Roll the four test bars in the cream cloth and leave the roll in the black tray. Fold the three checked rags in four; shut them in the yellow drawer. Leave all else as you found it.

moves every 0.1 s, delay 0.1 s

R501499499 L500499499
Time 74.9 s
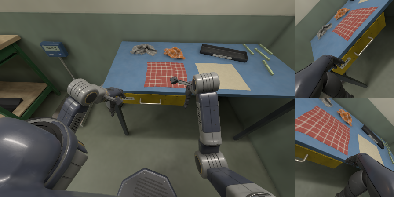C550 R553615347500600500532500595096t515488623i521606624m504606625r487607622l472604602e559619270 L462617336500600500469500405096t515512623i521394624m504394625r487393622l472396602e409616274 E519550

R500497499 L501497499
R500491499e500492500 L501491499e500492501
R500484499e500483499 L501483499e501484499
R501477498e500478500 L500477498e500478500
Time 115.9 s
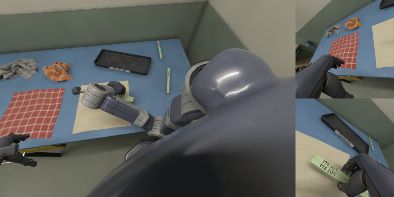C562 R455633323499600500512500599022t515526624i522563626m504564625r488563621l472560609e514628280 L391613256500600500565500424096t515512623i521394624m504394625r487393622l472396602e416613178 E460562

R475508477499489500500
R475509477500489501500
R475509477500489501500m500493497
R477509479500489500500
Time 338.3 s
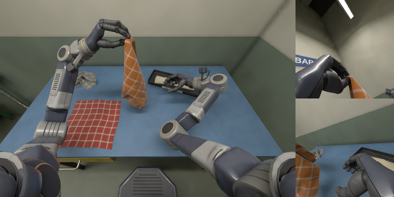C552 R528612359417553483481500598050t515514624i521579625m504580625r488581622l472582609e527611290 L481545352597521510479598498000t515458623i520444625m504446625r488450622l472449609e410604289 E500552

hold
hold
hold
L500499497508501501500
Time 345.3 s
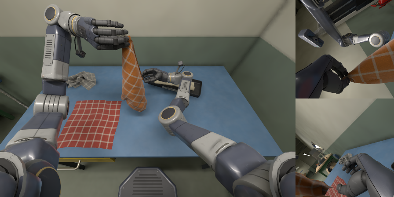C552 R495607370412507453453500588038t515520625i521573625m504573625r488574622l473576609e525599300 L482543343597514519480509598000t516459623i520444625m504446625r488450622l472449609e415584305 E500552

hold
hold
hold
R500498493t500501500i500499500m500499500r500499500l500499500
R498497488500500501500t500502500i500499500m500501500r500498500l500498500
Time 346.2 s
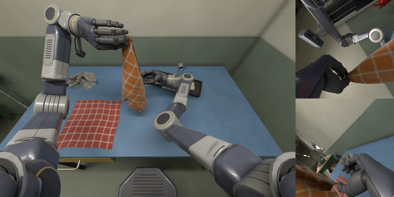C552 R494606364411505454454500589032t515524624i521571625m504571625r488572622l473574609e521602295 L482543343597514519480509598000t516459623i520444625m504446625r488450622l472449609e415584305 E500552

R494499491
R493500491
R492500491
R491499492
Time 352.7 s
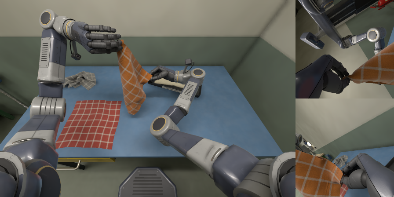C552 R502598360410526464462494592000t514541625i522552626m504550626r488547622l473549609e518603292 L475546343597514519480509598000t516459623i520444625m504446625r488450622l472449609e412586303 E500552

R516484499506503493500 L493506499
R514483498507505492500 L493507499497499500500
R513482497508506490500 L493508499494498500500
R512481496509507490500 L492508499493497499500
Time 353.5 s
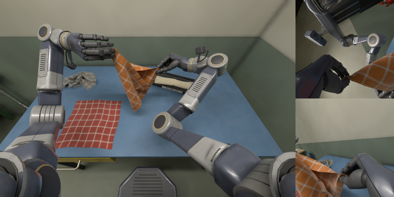C552 R515583359418557489474480594000t515541625i522552626m504549626r488547622l473549609e519601294 L467554344596515522475522594000t516459623i520444625m504446625r488450622l472449609e410592298 E500552

R509478493509507490500e498495503 L493511500493497500500e495508491
R509477493509508491500 L493511500493497500500e495507491
R507476493509508491500 L493511499493497499500e497509491
R506476492508507490500 L493513499493497499500
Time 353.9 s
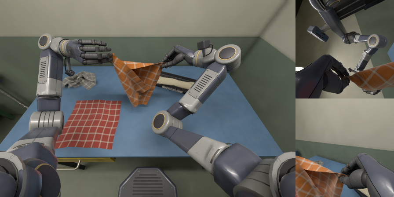C552 R519574358428569507481470594000t515541625i522552626m504549626r488547622l473549609e519600295 L464559344595516525471533590000t516459623i520444625m504446625r488450622l472449609e408596294 E500552

R505478492508506490500 L494512500493497499500
R503486494505504494500 L497507500
R502495497 L500502499499499500500
hold
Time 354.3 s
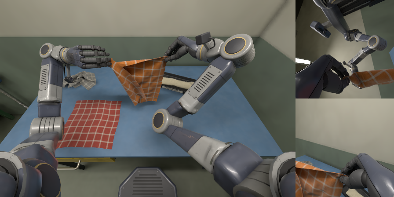C552 R521566356439576521485463592000t515542625i522552626m504549626r488547622l473549609e519598297 L461564345595517527468541585000t516459623i520444625m504446625r488450622l472449609e408600291 E500552

L501499499
hold
hold
hold
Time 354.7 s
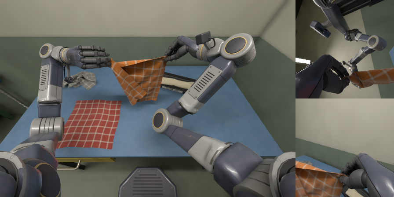C552 R521566356439576521485463592000t515542625i522552626m504549626r488547622l473549609e519598297 L461564345595517527468542585000t516459623i520444625m504446625r488450622l472449609e408600290 E500552

hold
hold
hold
hold
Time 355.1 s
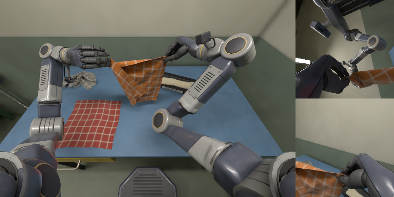C552 R521566356439576521485463592000t515542625i522552626m504549626r488547622l473549609e519598297 L461564345595517527468541585000t516459623i520444625m504446625r488450622l472449609e408600291 E500552

R501499499
hold
hold
hold
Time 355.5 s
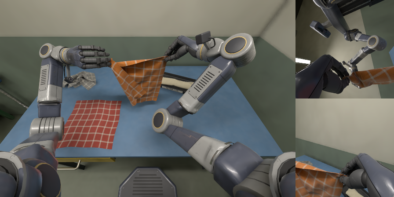C552 R521566356439576521485463592000t515542625i522552626m504549626r488547622l473549609e519598297 L461564345595517527468541585000t516459623i520444625m504446625r488450622l472449609e408600291 E500552

hold
hold
hold
hold
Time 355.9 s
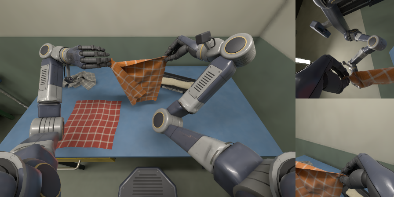C552 R521566356439576521485463592000t515542625i522552626m504549626r488547622l473549609e519598297 L461564345595517527468541585000t516459623i520444625m504446625r488450622l472449609e408600291 E500552

hold
hold
hold
hold
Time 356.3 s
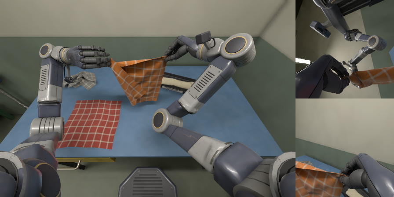C552 R521566356439576521485463592000t515542625i522552626m504549626r488547622l473549609e519598297 L461564345595517527468541585000t516459623i520444625m504446625r488450622l472449609e408600291 E500552

hold
B498499500
B490494500
B477486500
B465478500
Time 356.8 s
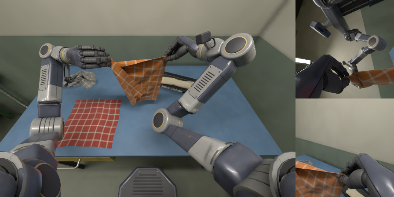C552 R521566355439576521485463592000t515542625i522552626m504549626r488547622l473549609e519598296 L461564344595517527468542585000t516459623i520444625m504446625r488450622l472449609e408600290 E500552

B458474500
B457474500
B462477500
B473484500
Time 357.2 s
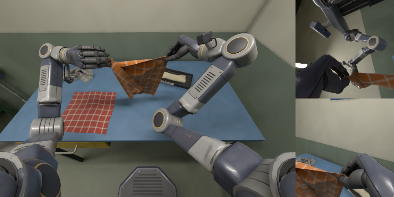C552 R521565356438576522486462591000t515542625i522552626m504549626r488547622l473549609e517598301 L461563345595517527468541585000t516459623i520444625m504446625r488450622l472449609e406601294 E500552

B488493500
hold
hold
hold
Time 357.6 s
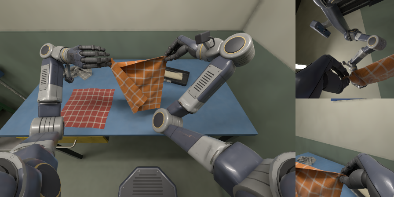C552 R521566357439576521485463592000t515542625i522552626m504549626r488547622l473549609e519598298 L461564345595517527468541585000t516459623i520444625m504446625r488450622l472449609e408600291 E500552

hold
hold
hold
hold
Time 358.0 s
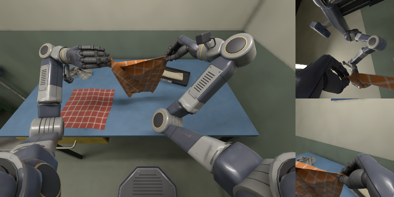C552 R521565356439576521485463592000t515542625i522552626m504549626r488547622l473549609e519598298 L461564345595517527468541585000t516459623i520444625m504446625r488450622l472449609e408600291 E500552

hold
hold
hold
hold
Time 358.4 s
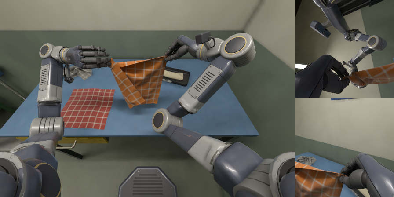C552 R521566356439576521485463592000t515542625i522552626m504549626r488547622l473549609e519598297 L461564345595517527468542585000t516459623i520444625m504446625r488450622l472449609e408600290 E500552

hold
hold
hold
hold
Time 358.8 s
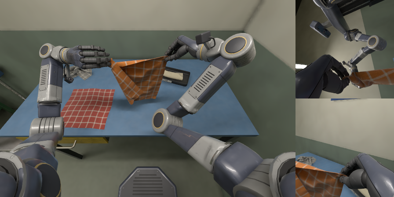C552 R521566356439576521485463592000t515542625i522552626m504549626r488547622l473549609e519598297 L461564345595517527468541585000t516459623i520444625m504446625r488450622l472449609e408600291 E500552

hold
hold
hold
hold
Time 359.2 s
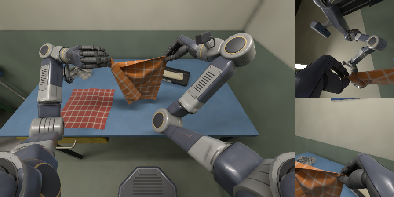C552 R521566356439576521485463592000t515542625i522552626m504549626r488547622l473549609e519598297 L461564345595517527468541585000t516459623i520444625m504446625r488450622l472449609e408600291 E500552

hold
hold
hold
hold
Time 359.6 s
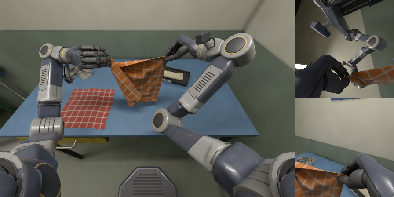C552 R521566356439576521485463592000t515542625i522552626m504549626r488547622l473549609e519598297 L461564345595517527468541585000t516459623i520444625m504446625r488450622l472449609e408600291 E500552

hold
hold
hold
hold
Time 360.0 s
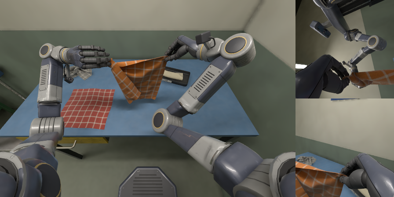C552 R521566356439576521485463592000t515542625i522552626m504549626r488547622l473549609e519598297 L461564345595517527468541585000t516459623i520444625m504446625r488450622l472449609e408600291 E500552

hold
hold
hold
hold
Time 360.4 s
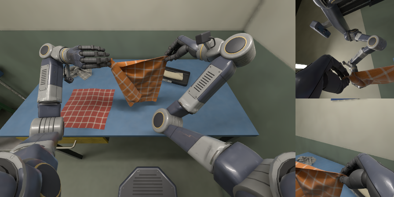C552 R521566356439576521485463592000t515542625i522552626m504549626r488547622l473549609e519598297 L461564345595517527468541585000t516459623i520444625m504446625r488450622l472449609e408600291 E500552

hold
hold
hold
R502501482499498501500 L501501485
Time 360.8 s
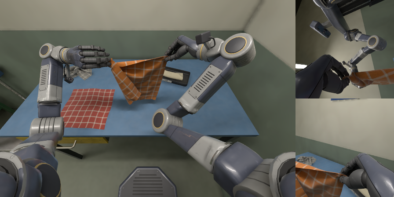C552 R521566356439576521485463592000t515542625i522552626m504549626r488547622l473549609e519598297 L461564345595517527468541585000t516459623i520444625m504446625r488450622l472449609e408600291 E500552

R503501467497497501500e526520500 L501502472499501500500
R503501460497496501500e564538500 L501502467
R504504458495495501500e579537497 L502503467499501501500
R503507459494494502500e568525492 L503504469498501501500
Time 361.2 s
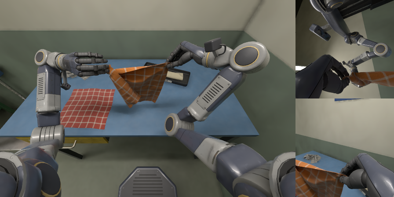C552 R522566342437576516482466592000t515542625i522552626m504549626r488547622l473549609e532606297 L461565334595518527468542585000t516459623i520444625m504446625r488450622l472449609e408606285 E500552

R502508463494494502500e552516489 L501505472
R501507467494494502500e540511489 L499506475499502500500
R500507472494494502500e531508490 L499506478499502501500
R501507477494494502500e523506490 L500506482498501501500
